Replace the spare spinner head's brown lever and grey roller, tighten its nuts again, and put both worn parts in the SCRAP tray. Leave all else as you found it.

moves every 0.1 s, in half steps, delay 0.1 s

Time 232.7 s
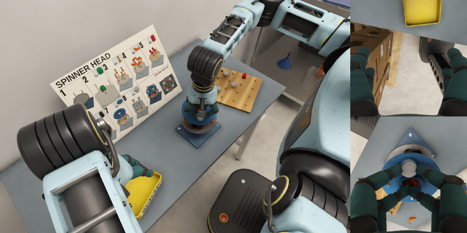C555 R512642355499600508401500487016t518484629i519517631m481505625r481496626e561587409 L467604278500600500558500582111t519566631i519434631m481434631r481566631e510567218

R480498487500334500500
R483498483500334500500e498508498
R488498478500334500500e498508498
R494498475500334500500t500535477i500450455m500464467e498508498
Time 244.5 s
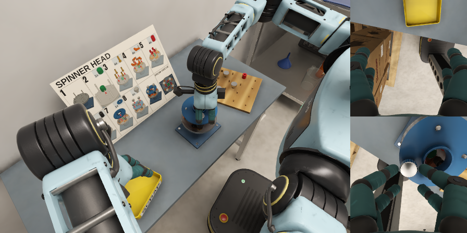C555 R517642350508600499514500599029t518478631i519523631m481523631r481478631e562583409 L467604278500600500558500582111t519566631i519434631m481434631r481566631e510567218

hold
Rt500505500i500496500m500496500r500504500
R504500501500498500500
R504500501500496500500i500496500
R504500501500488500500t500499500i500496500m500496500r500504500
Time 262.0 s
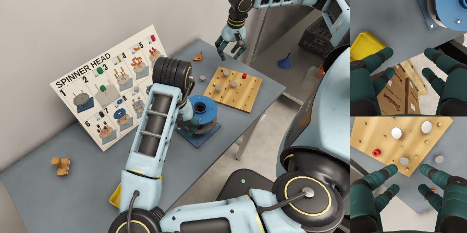C555 R549642425498600502401499487032t519476631i519524631m481524631r481476631e626592434 L496633336500600499598500521046t519531631i519469631m481469631r481531631e478601269

L572512622504532499500e509450620
L567510604504526499500
L559508583504522497500
L545506561504516497500
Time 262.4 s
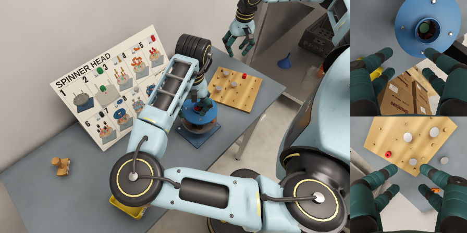C555 R552639424499600500401499487032t519476631i519524631m481524631r481477631e628592433 L507635355499600498600501505046t519531631i519469631m481469631r481531631e480594288

L533504541504512497500
hold
L510500508
hold
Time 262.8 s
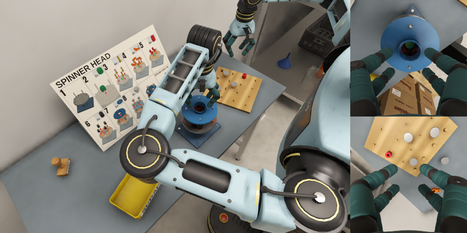C555 R552639424500600500401500487032t519476631i519524631m481524631r481477631e628592433 L513636362499600499600500498046t519531631i519469631m481469631r481531631e482594293

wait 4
R499496496 L501500496
R499496494 L501498494
hold
hold
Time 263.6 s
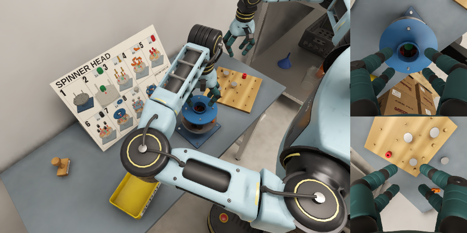C555 R552639424500600500401500487032t519476631i519524631m481524631r481477631e628592433 L513636362500600500600500498046t519531631i519469631m481469631r481531631e482594293

hold
L500508498
L500518498
L500538498
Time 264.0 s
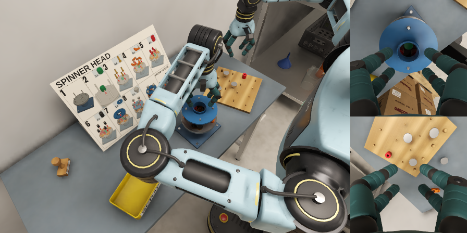C555 R552639424500600500401500487032t519476631i519524631m481524631r481477631e628592433 L513637362500600500600500498046t519531631i519469631m481469631r481531631e482595293

L502554498
L502554498
L501542496
L499524496
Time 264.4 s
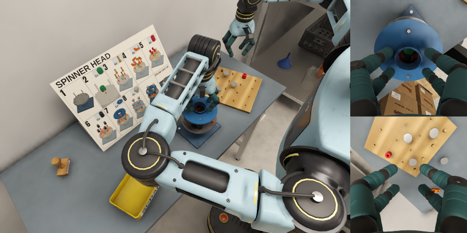C555 R552639424500600500401500487032t519476631i519524631m481524631r481477631e628592433 L513645362500600500600500498046t519531631i519469631m481469631r481531631e482598293

hold
hold
L502500498
hold
hold
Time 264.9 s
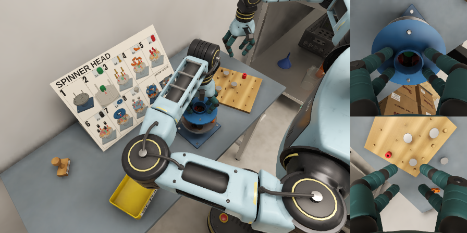C555 R552639424500600500401500487032t519476631i519524631m481524631r481477631e628592433 L513646362500600500600500498046t519531631i519469631m481469631r481531631e482599292

Lt500488500i500512500m500512500r500488500
Lt500492498i500511498m500511498r500489498
Lt500482494i500527491m500527491r500473491
Lt500475489i500537481m500537481r500463481
Li500536482m500536482
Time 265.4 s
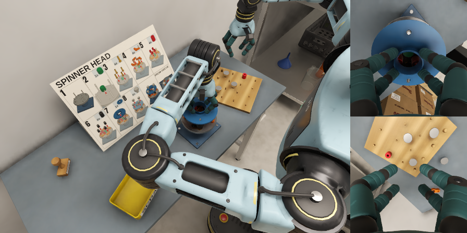C555 R552639424500600500401500487032t519476631i519524631m481524631r481477631e628592433 L513646362500600500600500498027t519521629i519478630m481478630r481522630e482599292

Lr500465482
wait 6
L500494498
L500488498
L497472496
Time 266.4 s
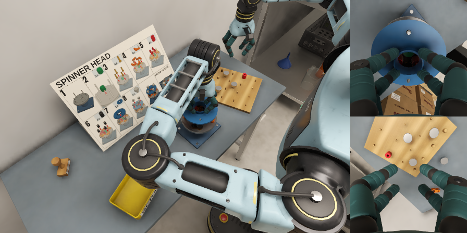C555 R552639424500600500401500487032t519476631i519524631m481524631r481477631e628592433 L513645362500600500600500498027t519521629i519478630m481479630r481521630e482599292

L493460493
L474456480500494500500
L451460466500488500500
L420474447500478500500
